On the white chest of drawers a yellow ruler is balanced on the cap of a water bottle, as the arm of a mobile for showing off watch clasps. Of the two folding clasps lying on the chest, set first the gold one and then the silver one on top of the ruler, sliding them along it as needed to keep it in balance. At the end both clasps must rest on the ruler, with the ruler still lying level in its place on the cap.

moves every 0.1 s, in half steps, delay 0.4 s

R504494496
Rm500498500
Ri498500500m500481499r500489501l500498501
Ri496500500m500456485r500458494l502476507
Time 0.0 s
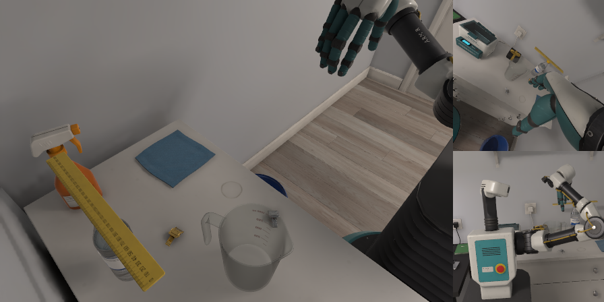C546 R556561369500600500429500429096t515488623i521606624m504606625r487607622l472604602e594561446

Ri495500500m502445462r502437467l506446496
Rm502459456r503449447l507439468
Ri498500500m502482469r502476456l505461455
Rl501489465
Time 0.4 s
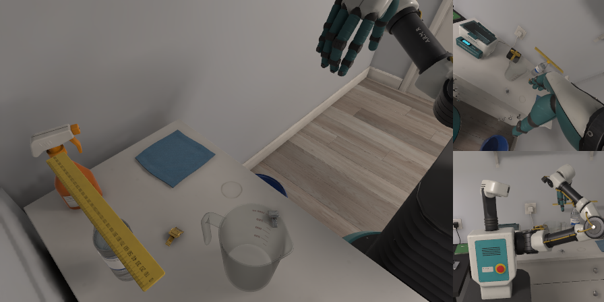C546 R556561368500600500429500429096t515488623i520606624m504594625r487600622l472602603e595561447

Rm500499493r500500496l500501484
R502496498r500500498l500501494
Rr500501496l501500497
R498492496500498502500
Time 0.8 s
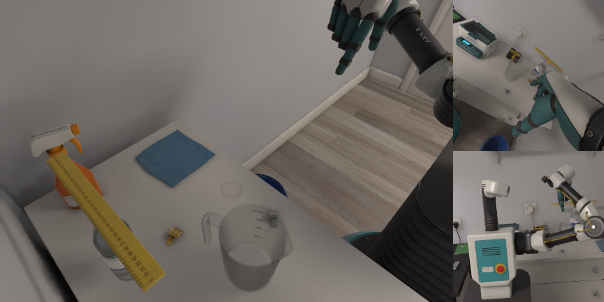C546 R556561368500600500429500429071t515488623i516604624m506544580r490539572l479538570e595561447

R494488497500494502500r500500498
R490486497500490504500r500500499
R484484499501486506500
R476482500499482508500
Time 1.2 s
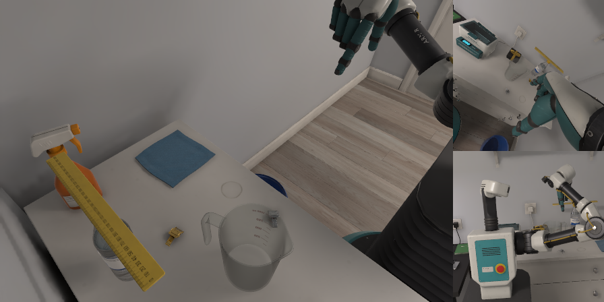C546 R556561369500600500429500429072t515488623i516605624m506543575r490540568l479539560e593562446

R470478501499478510500
R464478499499474512500
R458478500499472514500
R450480500499470514500
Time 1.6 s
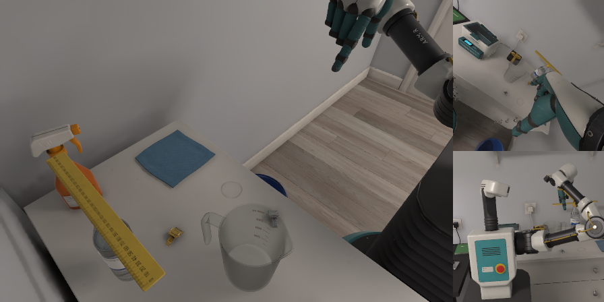C546 R553559369497600500435498424072t515488623i516605624m506543575r490540566l479539560e592562446

R442480501499468516500
R436484504498466518500
R430488502498464520500
R422496501498464520500
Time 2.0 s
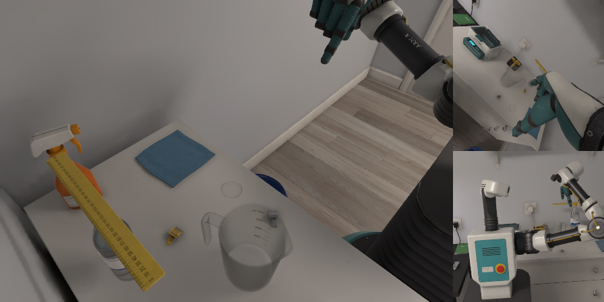C546 R545556369489599497450492414072t515488623i516605624m506543575r490540566l479539560e585566444

R416502501500466522500
R413510498498462522500
R409520496498462524500e442544455
R407530492498464524500e441546449
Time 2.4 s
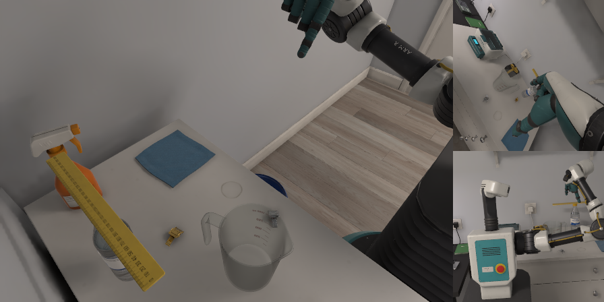C546 R531554370479597492472486405072t515488623i516605624m506543575r490540566l479539560e574572439

R406540486498464524500e447544448
R408552484498464522500
R412562480498464522500
R416570475498466522500
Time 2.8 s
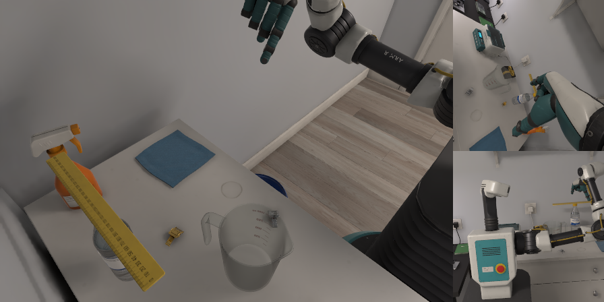C546 R513558370468593483499482402072t515488623i516605624m506543575r490540566l479539560e564578432

R419580469500466522500
R426588462500466522500
R436594457500466520500
R448598456498468518500
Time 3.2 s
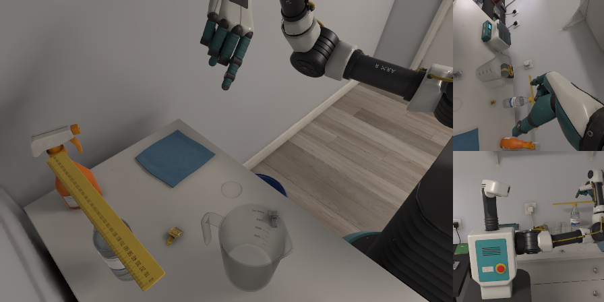C546 R494569366460587473526482405072t515488623i516605624m506543575r490540566l479539560e555587422

R458600453498468518500
R466600451497470516500
R474598450499470514500
R484594449499472514500
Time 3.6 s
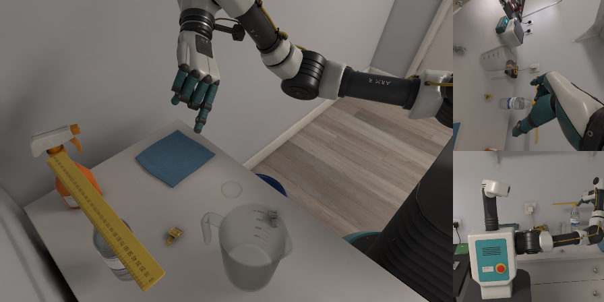C546 R479587358456581462549486414072t515488623i516605624m506543575r490540566l479539560e548596409

R492590449497472512500
R498582454497476510500
R502576456497478510500
R507566461497480508500
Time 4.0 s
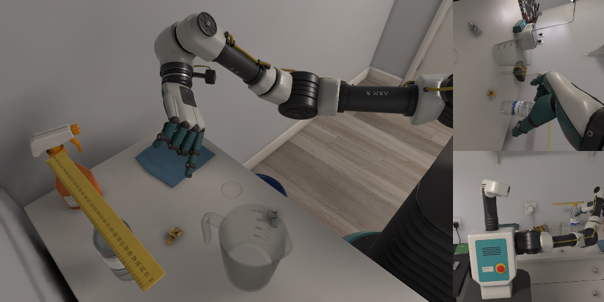C546 R472607348457576451567490426072t515488623i516605624m506543575r490540566l479539560e545603399

R509556465497482506500
R510546471499484506500
R510536477499488506500
R511526483498492504500
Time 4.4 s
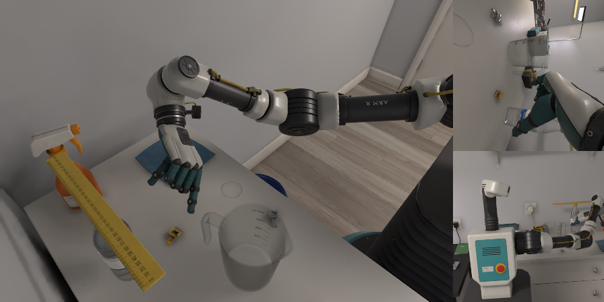C546 R471624338461572443579494439072t515488623i516605624m506543575r490540566l479539560e544609390

R509514489
R508504495500498500500
hold
hold
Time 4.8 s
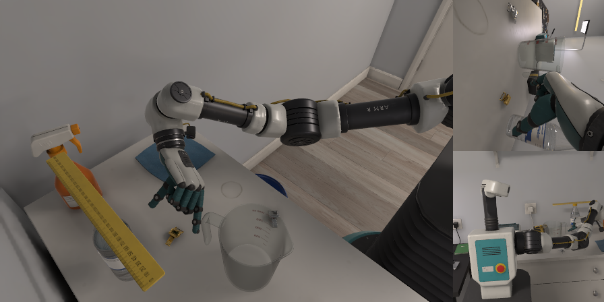C546 R472633333464570438585496447072t515488623i516605624m506543575r490540566l479539560e544612384

hold
hold
hold
R508492501
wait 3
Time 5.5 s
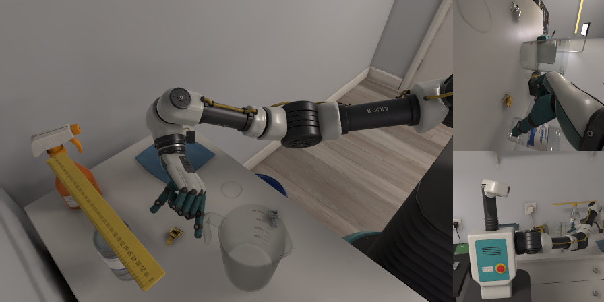C546 R472635331465569437586496448072t515488623i516605624m506543575r490540566l479539560e544613383

Rt500501500i500499500
R504500500t500512501i500489501
R504504500t500512501i500488501
R504506500t500515501i500485501
R502506502500498500500t500513500i500486500
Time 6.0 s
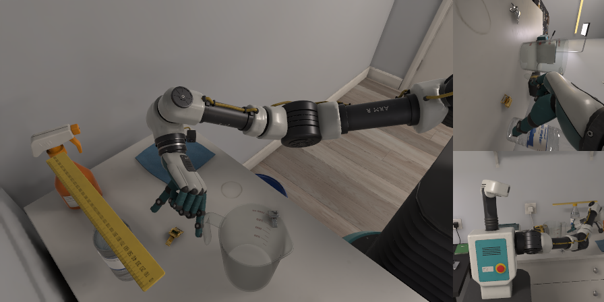C546 R473635332465570437586496448072t515488623i516605624m506543575r490540566l479539560e544614384

R502506502t500513500i500486500
R502506502t500513500i500488500
R502506500t500502500i500499500
R502508502t500504500i500496500m500500498r500500499l500500499
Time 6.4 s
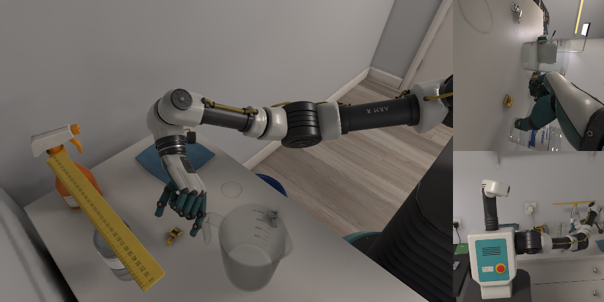C546 R473636332465569437586496448049t515503624i516590625m506543575r490540566l479539560e544614384

R504506500i500496500m500500499r500501500
R504506502
R504506502t500504500m500500501
R502508502t500501500
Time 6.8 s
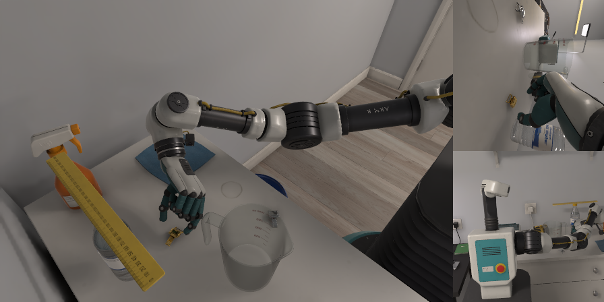C546 R472638332466569437586496449032t515514624i516579625m506543575r490540566l479539560e544614383

R504508500t500505499i500495499m500500499r500500499
R504506500t500503500i499499500m501500500r500499500
R504506500500498502500t500504500i500497500r500500499
R504506502t500499500i500502500m500500501r500500501
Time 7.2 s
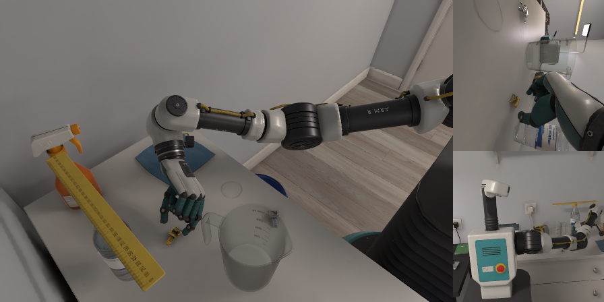C546 R472640332466569437586496449026t515517624i516574625m506543574r490541566l479539559e544614382

R506506499t500499500i500501500
R506506501t500499500
R504506500
R504506500
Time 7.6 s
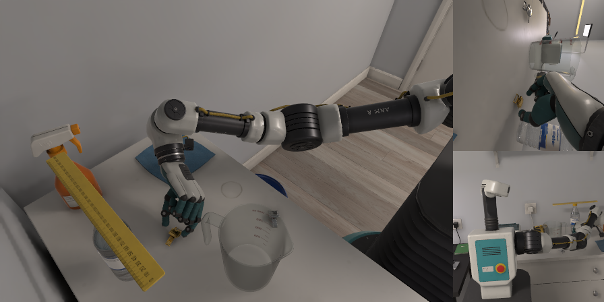C546 R472642332466569436586496450021t515521624i515572625m507543574r490540566l479539559e544614381

R506506499
R506506501
R506506501
R504506502
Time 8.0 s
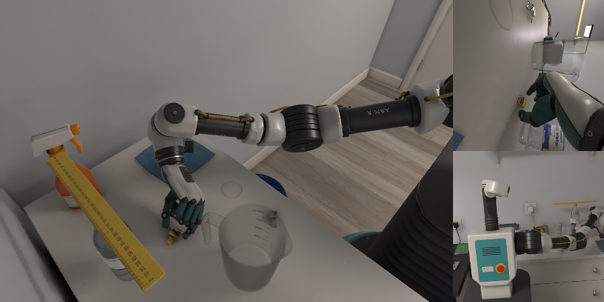C546 R471644332466569436587497450023t515520624i515573625m506543574r490540567l479539559e544614381

hold
hold
R506500497
hold
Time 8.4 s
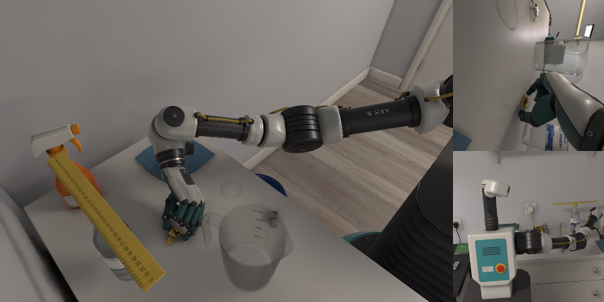C546 R472646332466569436587497450023t515520624i515573625m506543574r490540567l479539559e544615381

hold
R506496497t503499501
R506492497500498498500
Rt504499501
hold
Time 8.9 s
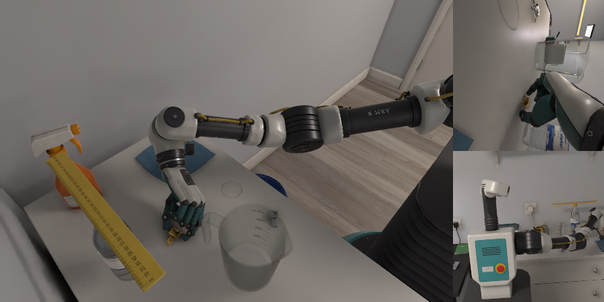C546 R472647332466569437586497450023t513521624i515573625m506543574r490540567l479539559e544615381

hold
Rt501506500i499496500
R506496499
Rt500507499i500496500
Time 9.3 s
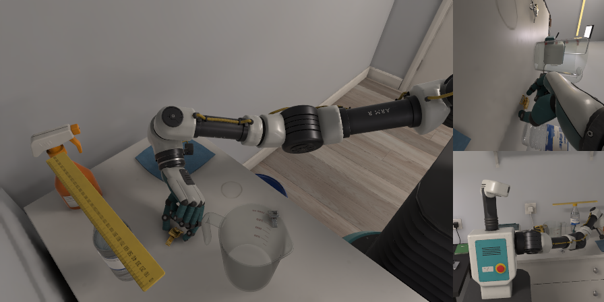C546 R472646332467569436587496451023t515520625i515573625m506543574r490540567l479539559e544614380

Rt500506499i500495500
Rt500505500
Ri500495500
Rt500504500i500495500
Rt500501500i500499500r500500499
